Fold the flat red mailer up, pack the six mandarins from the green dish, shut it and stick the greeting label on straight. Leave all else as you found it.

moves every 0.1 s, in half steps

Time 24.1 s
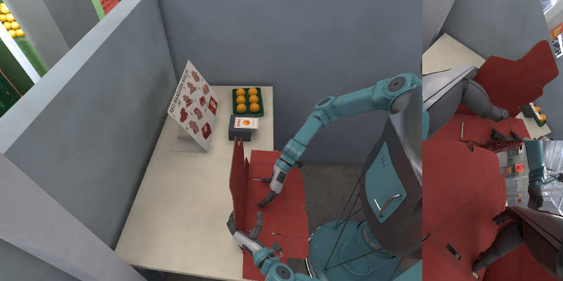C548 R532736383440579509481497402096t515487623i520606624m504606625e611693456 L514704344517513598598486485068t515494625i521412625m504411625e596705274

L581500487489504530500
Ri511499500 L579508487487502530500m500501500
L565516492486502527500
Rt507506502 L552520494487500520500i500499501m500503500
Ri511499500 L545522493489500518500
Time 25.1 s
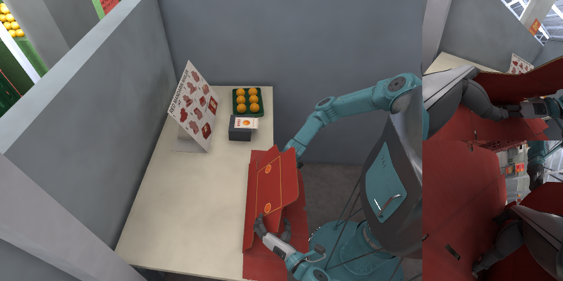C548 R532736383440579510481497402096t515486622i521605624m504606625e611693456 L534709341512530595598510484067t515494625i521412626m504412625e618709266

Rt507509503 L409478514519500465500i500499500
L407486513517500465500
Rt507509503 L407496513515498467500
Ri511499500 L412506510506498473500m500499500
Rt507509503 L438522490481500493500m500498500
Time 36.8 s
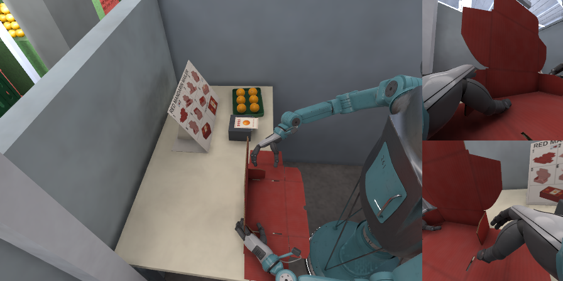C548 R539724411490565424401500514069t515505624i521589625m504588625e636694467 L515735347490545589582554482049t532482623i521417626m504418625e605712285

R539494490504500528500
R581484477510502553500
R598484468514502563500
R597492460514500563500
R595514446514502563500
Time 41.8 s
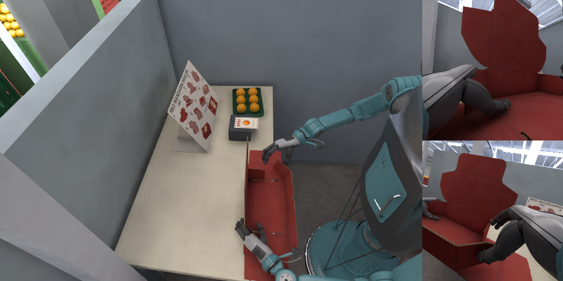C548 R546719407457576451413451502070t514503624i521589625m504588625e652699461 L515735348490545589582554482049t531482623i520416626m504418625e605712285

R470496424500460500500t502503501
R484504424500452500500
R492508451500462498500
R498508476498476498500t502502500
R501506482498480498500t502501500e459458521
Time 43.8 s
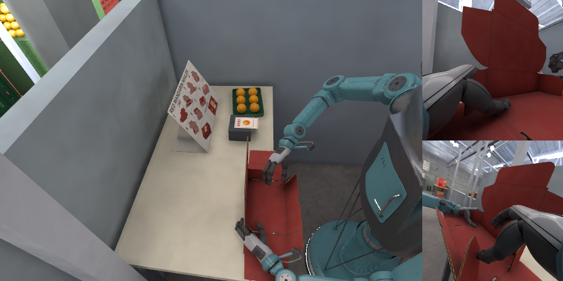C548 R545720388485576437421452461069t516505624i521589625m504588625e622678475 L515735348490545589582554482049t531481623i521416626m504418625e605712285

R499494520498520500500t500499501e544526499
R498496529500524500500e569554485
R497498535500530500500t500500501e572556479
R498498537500530500500
R499496545500534500500t500501500e570546471
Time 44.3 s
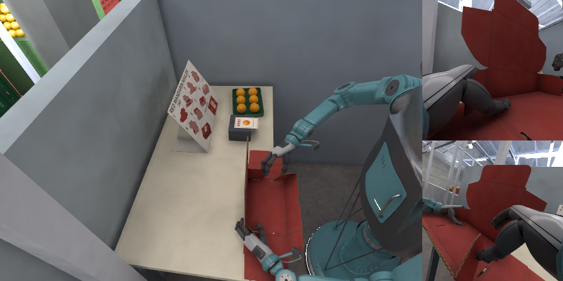C548 R545718396470575442415451481070t515504625i521589625m504588625e637689472 L515735348490545589582554482049t531482623i521416626m504418625e605712285

R506496566500548500500e595556450
R510498575500552500500
R506502550502532500500
hold
R496504501
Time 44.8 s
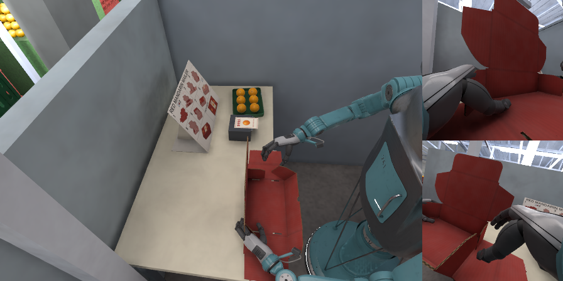C548 R546717410454575454413451507069t515505625i521589625m504588625e654698462 L515735348490545589582554482049t531482623i521416626m504418625e605712285

hold
hold
R520506511475506486500
R544510521451512473500
R553514526444514468500
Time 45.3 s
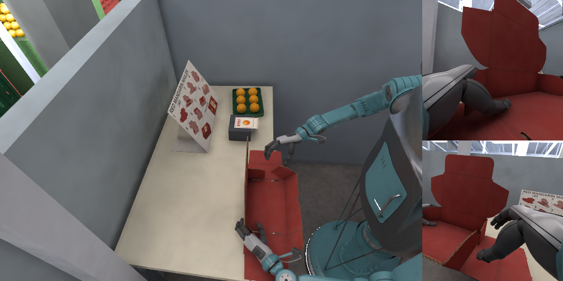C548 R552718411459571443409462519069t515505625i521589625m504588625e660696464 L515735348490545589582554482049t531482623i521416626m504418625e605712285

R553516526444514468500
R555514526442514469500
R554520524442514469500
R555542516447520470500
R556564507453528469500
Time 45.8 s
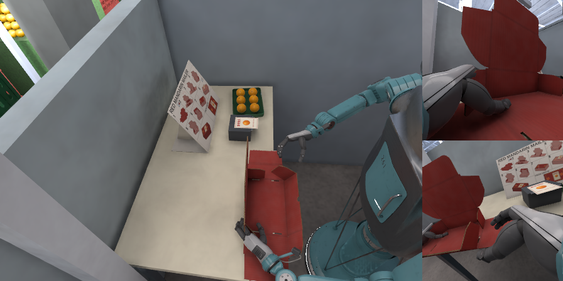C548 R568723417465544417409505542069t515505625i521589625m504588625e672684471 L515735348490545589582554482049t531482623i521416626m504418625e605712285

R551576502459528472500
R537580502468522479500
R511580504482512487500
R485572504
R455542507
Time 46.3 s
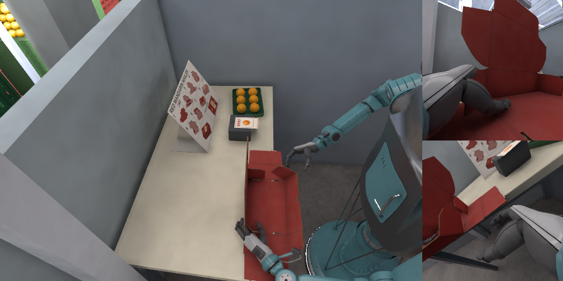C548 R575741418456529415420531551069t515505625i521589625m504588625e672686468 L515735348490545589582554482049t531481623i521416626m504418625e605712285

R437506510502498500500
R455464507511492504500
R480434503522486509500
R491426495533482515500
R492430487542480520500
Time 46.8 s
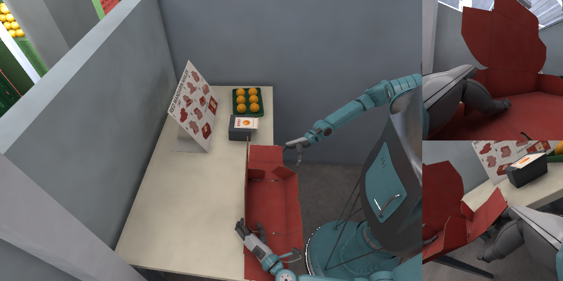C548 R566733419462539416414518547069t515505625i521589625m504588625e669687469 L515735348490545589582554482049t531482623i521416626m504418625e605712285

R491438479546484523500
R491448471549492527500i501499500
R498466462544508534500
R505480455539520540500
R506486448537526541500
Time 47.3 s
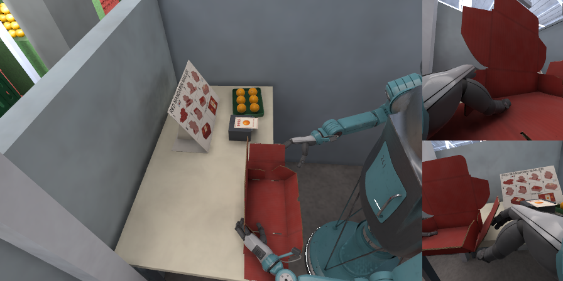C548 R565722411448558438415474546069t515505625i521589625m504588625e681700446 L515735348491545589582554481049t531481623i521416625m504418625e605712285

R505490444534526537500
R504492437533528527500i501499500
R500494437531528515500
R486494460519516505500e493494394
R471496484508502499500e476514490
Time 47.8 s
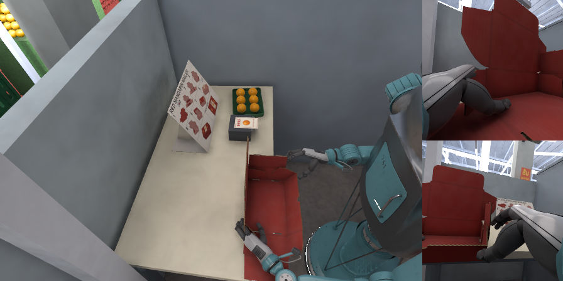C548 R565719398425558469435444552069t515505625i521588625m504588625e688702400 L515735348490545589582554482049t531482623i521416626m504418625e605712285

R467498499503494495500
R468496501503494493500
R465496499501494496500
R465496499501494496500
R467496499503494495500
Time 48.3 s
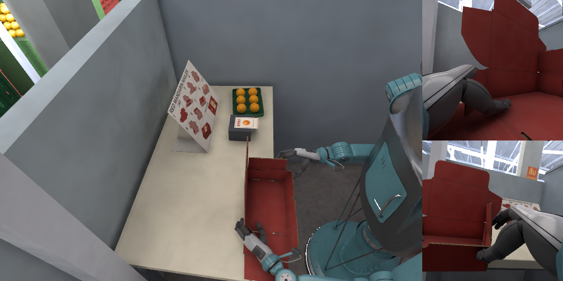C548 R557717398429562467431445547069t515504625i521588625m504588625e679708408 L515735348490545589582554482049t531482623i521416626m504418625e605712285

R467496499505492495500t500501500
R474496492515482496500
R482498487525470494500t500502499
R485498482529464489500
R485500480528462483500t501504500
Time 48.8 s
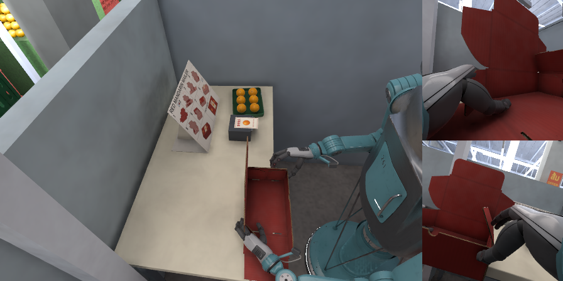C548 R552716396439571465421444523071t515503624i521589625m504588625e668711429 L515735348490545589582554482049t531482623i521416626m504418625e605712285

R485504480527462478500
R485508480526464474500
R485510482524466470500t501505501
R485510484525470466500
R488502488528476461500
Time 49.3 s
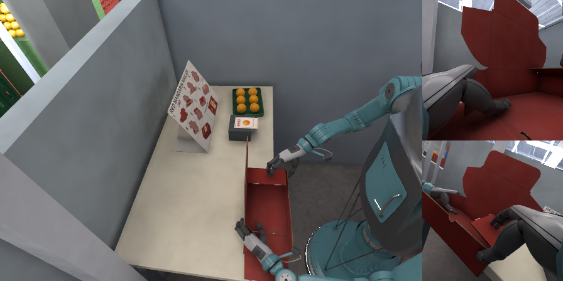C548 R550718392470590470408464485070t515504624i522588625m504589625e642706452 L515735348490545589582554482049t531482623i521416626m504418625e605712285

R491492491534482460500t500505500i499500500
R491486493536486460500
R491486495537484464500
R488490500533470477500
R485498504529454491500t500499500
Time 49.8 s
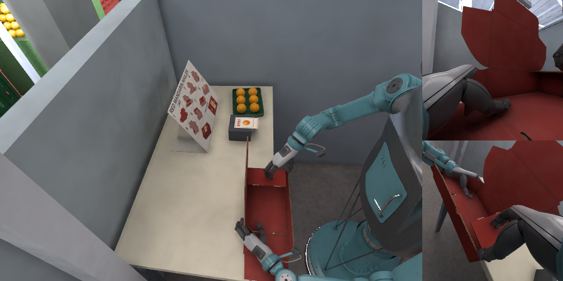C548 R549715392501600499408501462065t515508624i521588625m504588625e614698450 L515735348490545589582554482049t531481623i521416626m504418625e605712285

R481502507525444502500t500497500
R479502509522438509500
R478504512518434511500i501501500
R476508512510436515500
R473512510493440519500
